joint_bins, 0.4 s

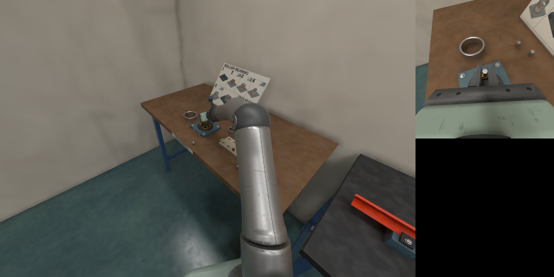R joints 8 46 7 77 -105 -13 -89, 838 14 67, 80 23 -56, 28 -96 -1, 13. Torso joints 430. Base. Head -10 40. Camera 16 135 591, 75 -13 -64, -18 -98 0

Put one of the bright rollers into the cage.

129 130 130 127 129 130 125 1 128 128 128 128 128 128
